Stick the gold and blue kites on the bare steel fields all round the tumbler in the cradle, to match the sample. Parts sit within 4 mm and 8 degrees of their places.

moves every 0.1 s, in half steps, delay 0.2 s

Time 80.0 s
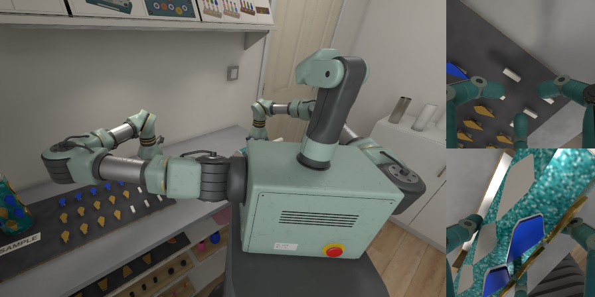C533 R553643475504600495561493421092t500440647i545527647m456526647e600568429 L431640417500600500597500525043t500530633i525485633m474485632e407576350

Rt500515499i491491499m508491499 L406576447501462502500
L444558467501474502500
Rt500513500i493490499m506490499 L473532481
hold
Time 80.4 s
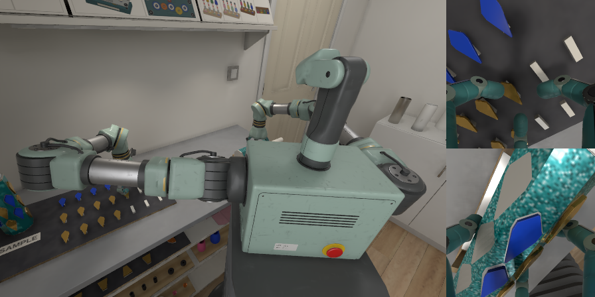C533 R553643475504600495561493421083t500441647i539525646m463524646e600568429 L410651405501600500587499548043t500530633i525485633m474485632e407570338

hold
Ri495489498m505489498
hold
hold
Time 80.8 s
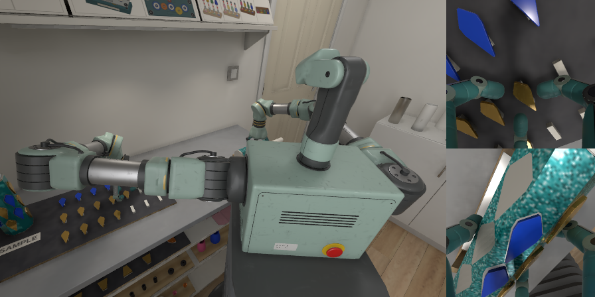C533 R553643475504600495561493421083t500441647i538525646m464524646e600568429 L406655403500600500584500554043t500530633i525485633m474485632e407570337

hold
Ri496489499m504489499 L504496501
hold
hold
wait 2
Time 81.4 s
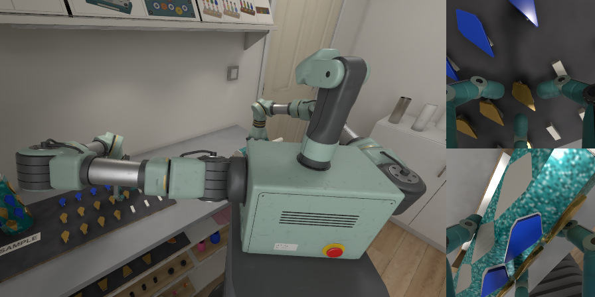C533 R553643474504600495561493421083t500441647i539524646m463524646e600568429 L406655403500600500584500554043t500530633i525485633m474485632e407570337

R503496497508500506500 L502504499500498500500t500494500i496503500m504502500
R503494495516500512500 L502508499
R505494494527500521500 L504508499i496503500
R505496494533500527500 L503502497501498502500t500497500i496502500m504502500
R504498493538500530500 Lt500498500i496502500m504502500
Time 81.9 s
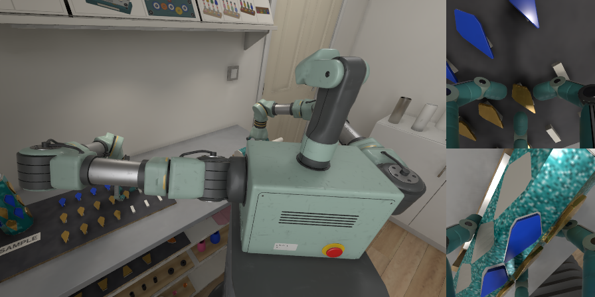C533 R553644474501600500561499421083t500441647i539524646m463523647e603567429 L406656404500600500584500554035t500524633i522487633m477487632e407570338

R504500493541500531500 Lt500497500i496502500m504502500
R501502491542500533500 L501498498500500500500t500497500i496503500m504502500
R502504493542500533500 Lt500497500i496503500m504502500
R502506493542500533500 Lt500497500i496502500m504503500
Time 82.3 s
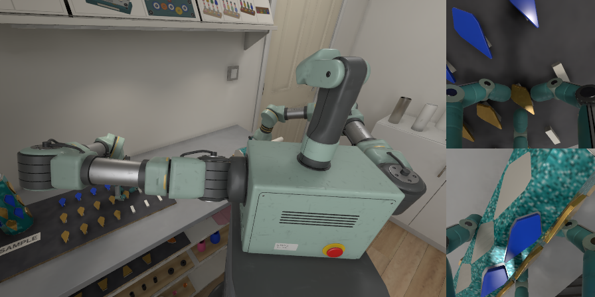C533 R553644475485597521559525423083t500441647i539524646m463523647e619567429 L407656404500600500584500555027t500521633i518489633m481489632e407570338

R500508494541500531500 Lt500496500i500500499m499500500
R500512494538498530500 Lt500496500i501500499
R500514494533498527500 Lt500499499i496502498m503503498
R501508496525498520500 Lt500499497i493505496m507505496
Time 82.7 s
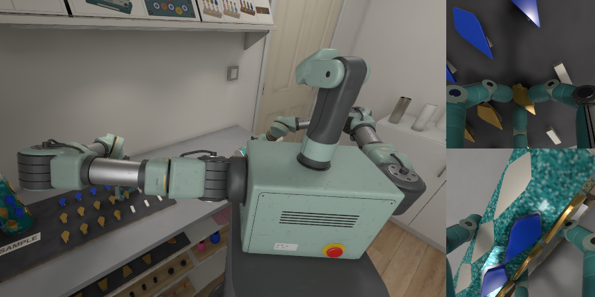C533 R553645475469585542552552432083t500441647i539524646m463523647e633572426 L407657404500600500584500555023t500518633i517490633m483489633e407570338

Lt500497497i490506495m509506495
R501500498506500505500 Lt500496497
Li493505496m505504497
Li495505496
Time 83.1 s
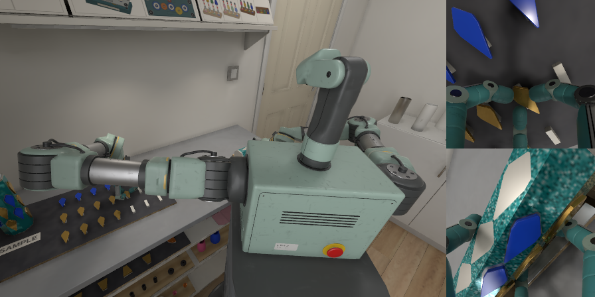C533 R552647475460576552546565440083t500440647i539524646m464523647e640581424 L407657404500600500584500555020t500520633i514491632m486491632e407570338

Li496506497m503504498
Rt500507500i498495499m502495499 L504484501500502500500
R501500498t500501500i499500500m500500501 L509462503500506500500
Rt500499500i501501500m499501500 L531434513500516500500
